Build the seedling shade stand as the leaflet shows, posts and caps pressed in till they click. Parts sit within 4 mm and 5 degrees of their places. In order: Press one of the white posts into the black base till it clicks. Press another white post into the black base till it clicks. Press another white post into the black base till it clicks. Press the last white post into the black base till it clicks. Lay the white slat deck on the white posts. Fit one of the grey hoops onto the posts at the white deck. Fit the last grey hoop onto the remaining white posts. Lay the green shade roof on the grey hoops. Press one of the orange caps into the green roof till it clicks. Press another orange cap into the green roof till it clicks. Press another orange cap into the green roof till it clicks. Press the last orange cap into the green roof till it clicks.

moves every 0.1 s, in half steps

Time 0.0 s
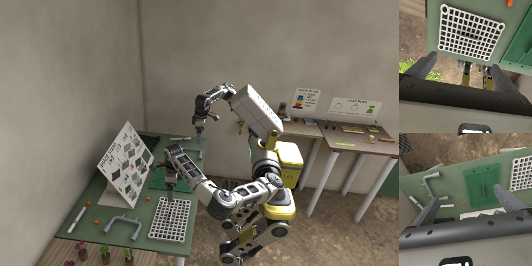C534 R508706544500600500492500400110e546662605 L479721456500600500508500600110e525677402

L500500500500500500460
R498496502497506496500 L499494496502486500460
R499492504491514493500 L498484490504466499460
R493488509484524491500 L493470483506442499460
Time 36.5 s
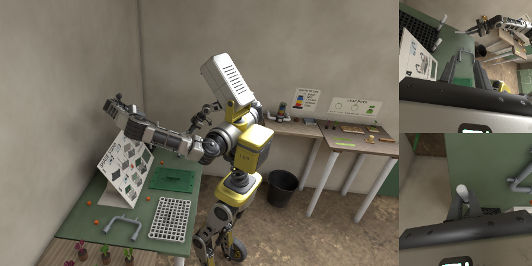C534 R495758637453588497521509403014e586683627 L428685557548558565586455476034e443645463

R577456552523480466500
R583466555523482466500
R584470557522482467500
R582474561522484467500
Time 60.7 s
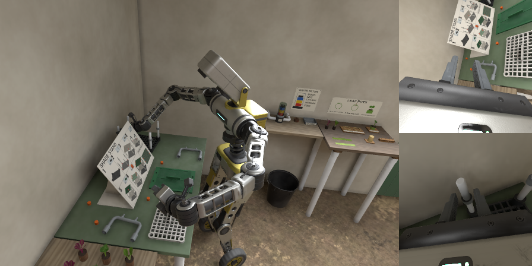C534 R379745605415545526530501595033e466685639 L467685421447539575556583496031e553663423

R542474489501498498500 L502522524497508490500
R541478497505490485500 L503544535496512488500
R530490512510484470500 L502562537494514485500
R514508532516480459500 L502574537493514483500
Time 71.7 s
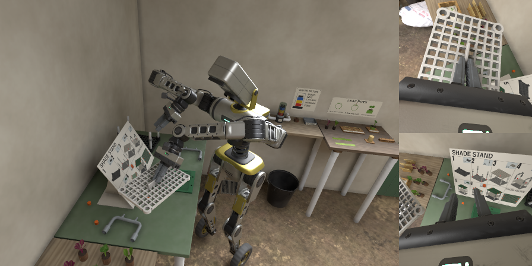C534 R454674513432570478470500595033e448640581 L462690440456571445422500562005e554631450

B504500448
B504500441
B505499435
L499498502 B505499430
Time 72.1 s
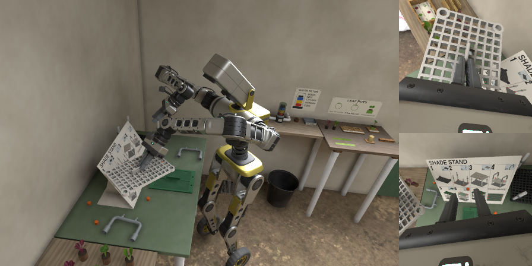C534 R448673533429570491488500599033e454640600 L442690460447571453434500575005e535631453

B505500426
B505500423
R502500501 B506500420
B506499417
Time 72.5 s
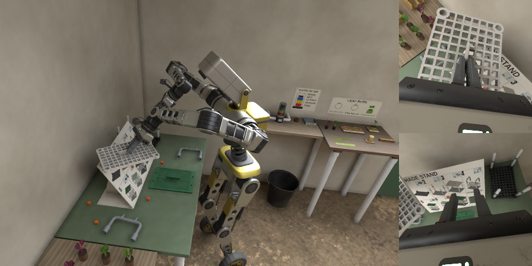C534 R446674559429570508511500599033e467640622 L423690489438571467453500588005e513631461

L499498502 B506499416
B506499416
L502498500500502500500 B506500417
B506500418
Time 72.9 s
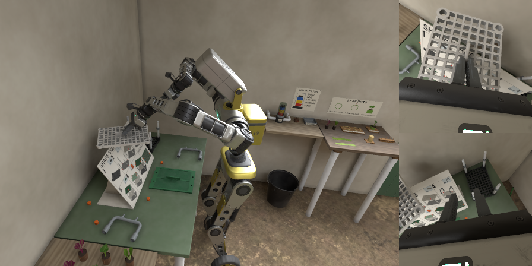C534 R450674587433570525535500594033e487640643 L411690525431571484478500597005e490631475

B506500420
B505500423
B505499427
B505499432
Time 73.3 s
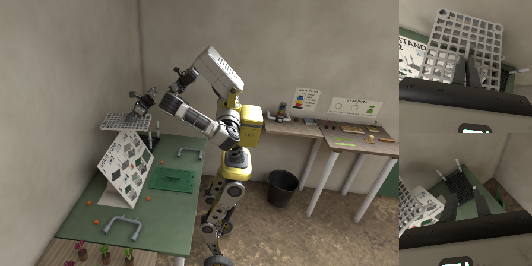C534 R460674610440570540556500583033e509640657 L408690559430571500500500600005e474631492

B505500437
B504500443
L501498498 B503500449
L501498497 B503500456
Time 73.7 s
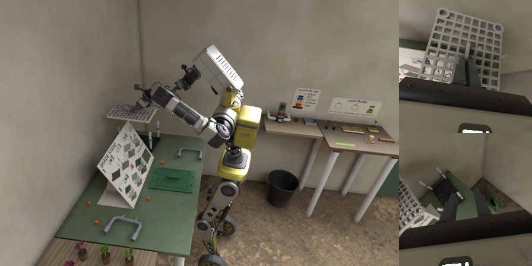C534 R470674625448570549569500573033e527640663 L411690583431571512517500599005e464631507

B503500464
R499500498 B502500472
B501500480
R499500498 L499498498 B501500488
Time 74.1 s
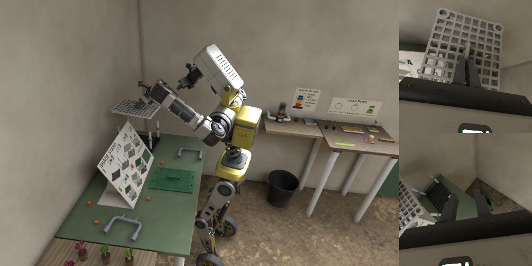C534 R476674632452570553574500567033e537640666 L413690594432571517524500597005e460631516

L498498496500498500500
R497500499
hold
hold
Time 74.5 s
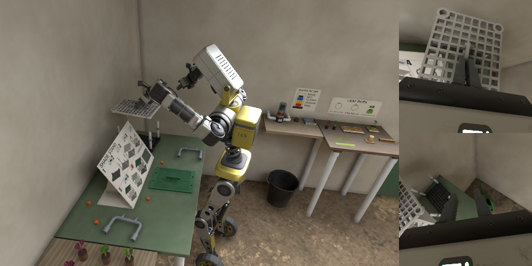C534 R476674632452570553574500567033e537640666 L413690594432571517524500597005e460631516

hold
hold
L497506524498504496500
L494514550498508492500
L491538572497508490500
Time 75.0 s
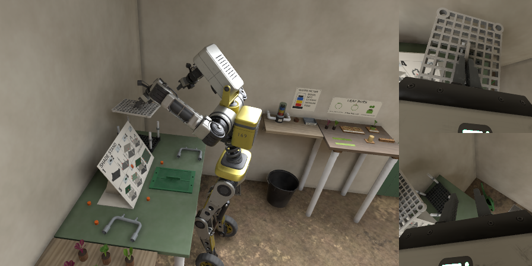C534 R476674632452570553574500567033e537640666 L412691599434573518526500596005e459634521

L490562579498508492500
L490580572
L487588558502498504500
L489598535503492510500
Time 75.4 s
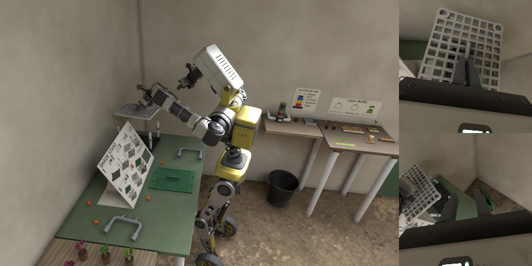C534 R476674632452570553574500567033e537640666 L410707614437576519529500596005e460648536

L494600514505490513500e501572538
L496586504504492512500e499564521
L498562501e497552513
L500532500
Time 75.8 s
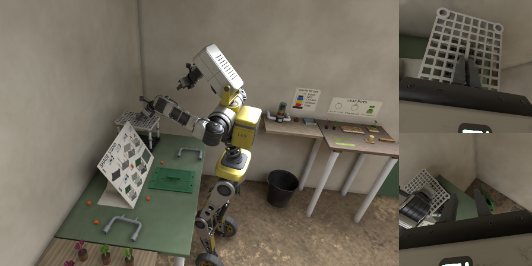C534 R476674632452570553574500567033e537640666 L408725616431571516523500597005e461661541

hold
hold
hold
L498504501500498500500
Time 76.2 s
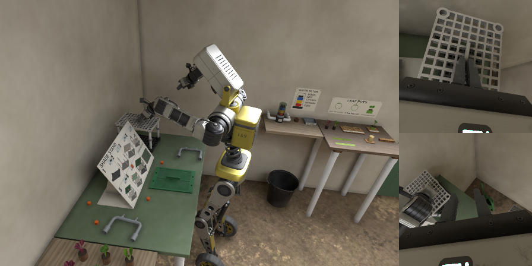C534 R476674632452570553574500567033e537640666 L408727616431571516523500597005e460662541

L499508503
L501512502500498500500
L501512502e500514500
L500512500e496522496
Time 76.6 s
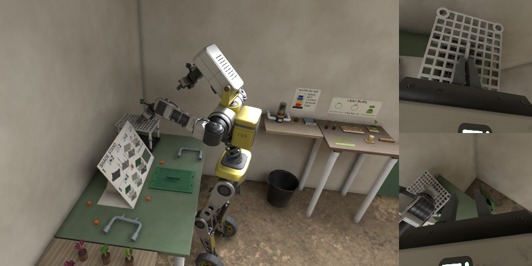C534 R476674632452570553574500567033e537640666 L408730617431571516522500598005e461664542

L499512498
L500518500
L500526500
L500532500
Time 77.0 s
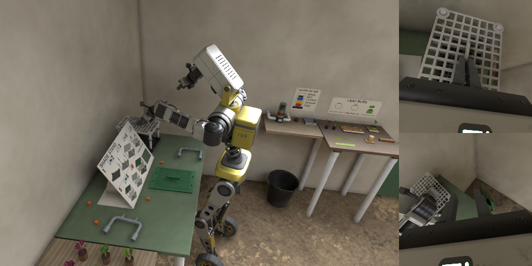C534 R476674632452570553574500567033e537640666 L408734617431571516522500598005e461668542

L500532500
L502532499
L500530500
L501522502
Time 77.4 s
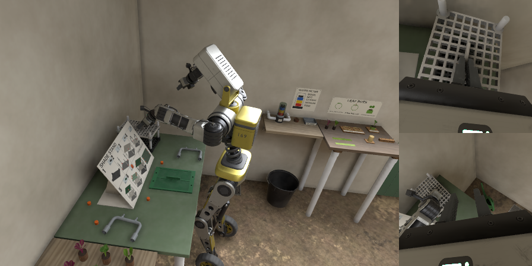C534 R476674632452570553574500567033e537640666 L408741617431571516522500598005e462673544

L501514502e502518499
L502506499
hold
hold
hold
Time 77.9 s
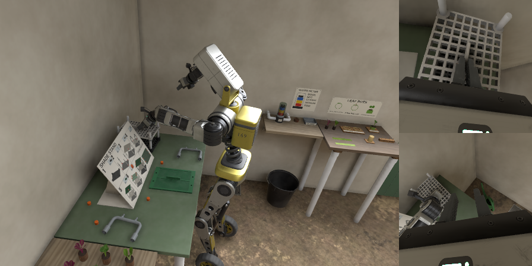C534 R476674632452570553574500567033e537640666 L408742617431571516522500598005e462675543

L500500500500500500527
hold
hold
hold
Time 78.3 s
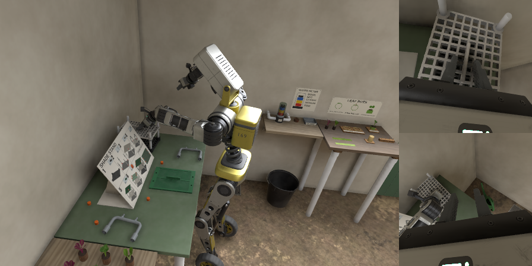C534 R476674632452570553574500567033e537640666 L408742617431570516522500598032e462675544

R498500496495502498503 L510490497
R495502491485504496500e504486496 L525470492501498497500
R491524487475510495500e501492497 L532448475508492489500
R483562484465514493500e487520502 L528430450517480476500
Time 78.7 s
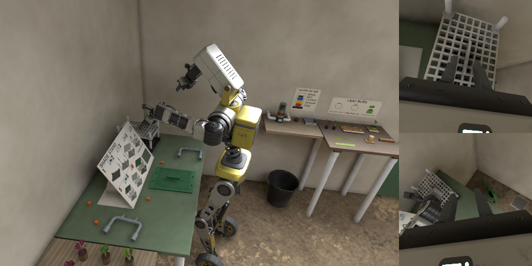C534 R474677630457578546578506563036e537638665 L414734613434573516518495598032e459669540

R476594479461516493500e480542510 L516426434523472466500
R478606478461516493500e481550512 L506430428527470460500
R483608475461516493500e480558510 L500438424530468458500
R489608470460518491500e484566513 L494438427533468459500
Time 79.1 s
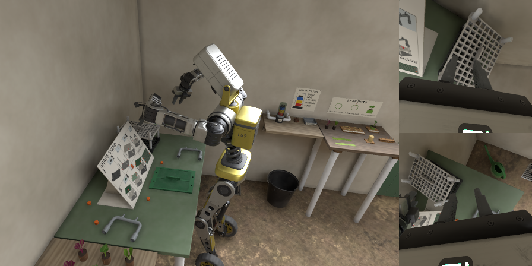C534 R470700625466591525585518549036e533649667 L415720598453586520491473596032e450659519

R492606466459518489500 L491434428533470459500
R497602463461518489500 L489428429533472459500
R503596458461518489500 L487422430532474461500
R508592453461518486500 L488418432531478464500
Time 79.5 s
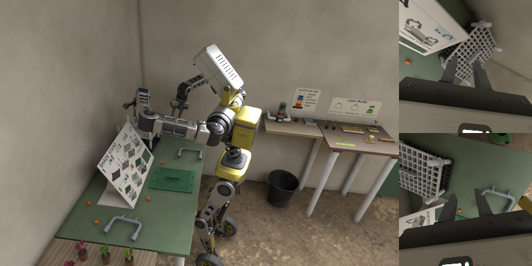C534 R470722616477597501593522530036e531662669 L413704583473590534463458583032e448656497

R511590452461520486500 L487414435530480467500
R515590445462520483500e496548500 L486412437527482469500
R522588442462522483500 L486410437524484472500
R527588437464522482500 L487408439523488475500
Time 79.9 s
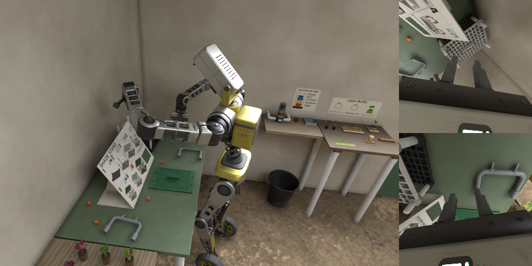C534 R474741604487596477598515509036e530673669 L410685569487586549444453568032e450654482

R527590437466520481500 L486408437521490476500
R525590438468520480500 L487406439520490478500
R521580449471520483500 L488418445518492482500
R515564463478516488500 L490438458514494484500
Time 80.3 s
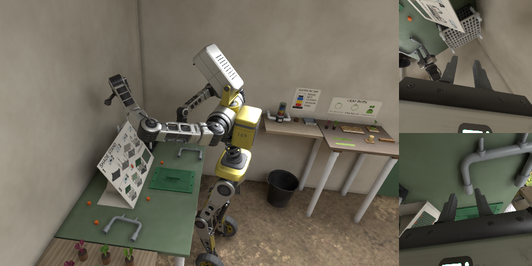C534 R479759592495590457600502492036e529687666 L407666557496579561433453557032e453652474

R506540481487512493500 L495462476510494488500
R501518493495506498500 L497484490
hold
hold
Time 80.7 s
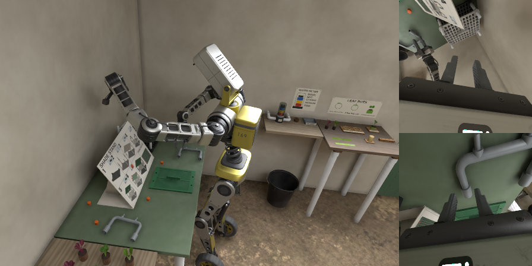C534 R479763591494588454599500489036e530691665 L407663555498577563429454554032e453652473

hold
hold
R501520502
R501540502
R502544499e493516490
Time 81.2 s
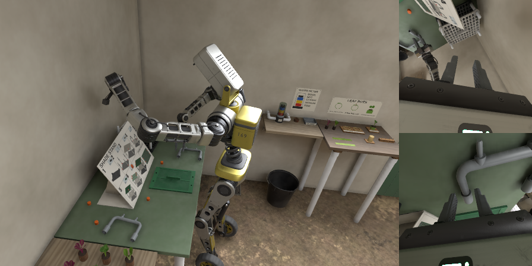C534 R479768591495589454599500489036e530693665 L407663555498577563430454554032e453652473

R500534500
R500518500
R500506500
hold
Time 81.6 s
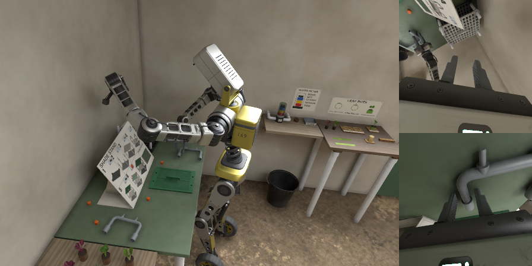C534 R479772591494589454599500489036e529695664 L407663555498577563430454554032e453652473

R500500500500500500464
hold
R500500500
hold
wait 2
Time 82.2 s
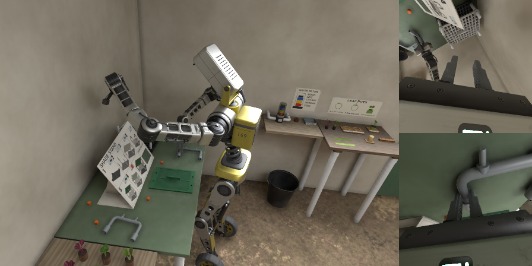C534 R479772591494589454599500489014e529695664 L407663555498577563430454554032e453652473

R496476502504496503500
R491448505510492506500
R479422515521482514500
R470410524530472519500
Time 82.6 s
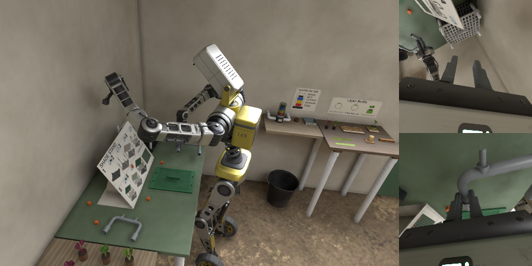C534 R476759593491592463600509499014e527689665 L407663555498577563430454554032e453652473

R463404534533466521500e474432502
R460404540533464521500e478430500
R453408544534462523500e480434497
R446412543534462523500e480440492
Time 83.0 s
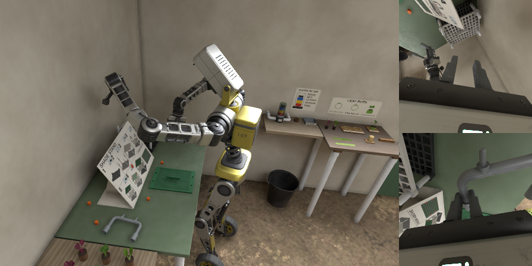C534 R467739602483597483593522530014e523675665 L407663555498577563430454554032e453652473

R437416539534462523500e478444487
R429422536533462526500e478448484
R419428530531464527500
R411434523531466527500
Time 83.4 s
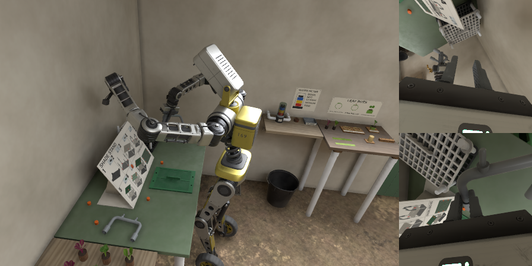C534 R451723609467594500576527559014e518664662 L407663555498577563430454554032e453652473

R403438516531470529500
R397444509531472529500
R393450505529474530500
R391458501529478530500
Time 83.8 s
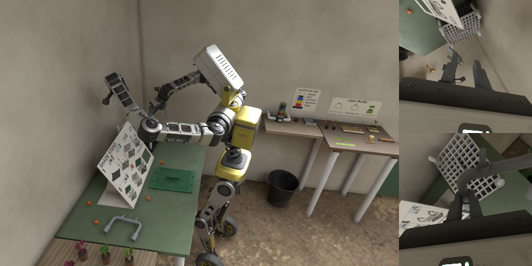C534 R428711611447584511556525579014e511659655 L407663555498577563430454554032e453652473

R389466498526480529500e460490455
R386472492526480529500e456496448
R385480491526482529500e456504444
R386492488526484529500
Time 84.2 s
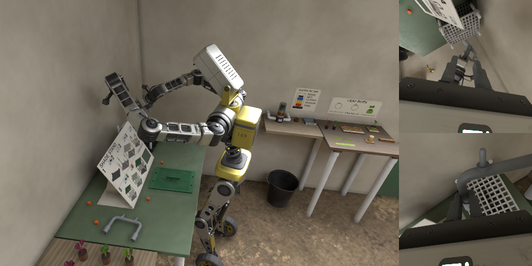C534 R404706609429568517540518590014e502658644 L407663555498577563430454554032e453652473

R388504487525486528500
R393522487527486527500
R404544488526486525500
R419562490525486523500
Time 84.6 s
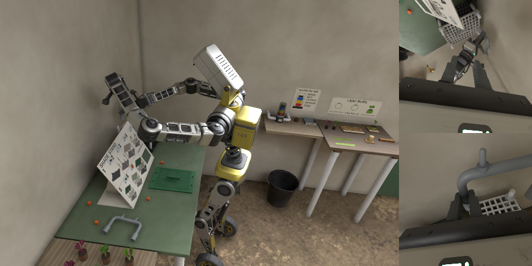C534 R382711607416550521528506596014e493667629 L407663555498577563430454554032e453652473

R447564493520488517500
R471556497513490512500
R489534501
R498514501
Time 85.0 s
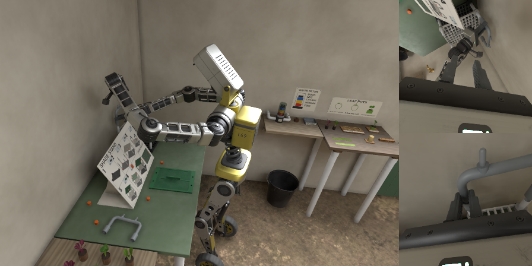C534 R376720606411542520522500598014e490677620 L407663555498577563430454554032e453652473

R502502499500500500500
hold
hold
R503508501
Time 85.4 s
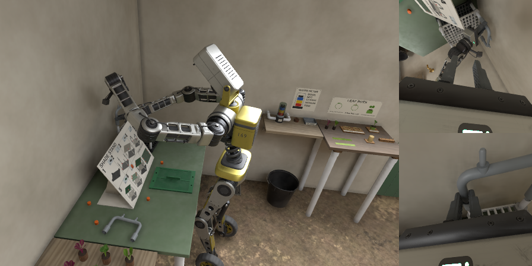C534 R377721606411542520522500598014e490677620 L407663555498577563430454554032e453652473

R504514500
R502516499
R500514500
R499514498
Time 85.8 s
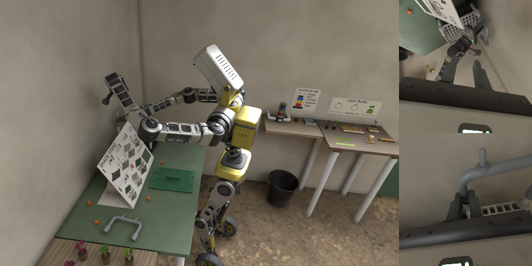C534 R377724606411542520522500598014e490679619 L407663555498577563430454554032e453652473

R500512500
R500512500
R500510500
R500506500
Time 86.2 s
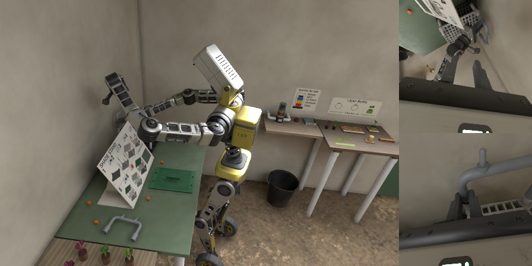C534 R377726606411542520522500598014e490681618 L407663555498577563430454554032e453652473

R500502500
hold
hold
R500510500
R500520500
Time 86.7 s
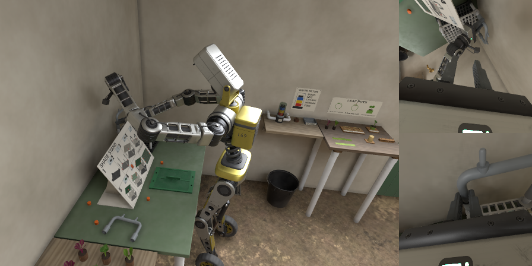C534 R377728606411542520522500598014e490681618 L407663555498577563430454554032e453652473

R500520500
R500514500
hold
hold
hold
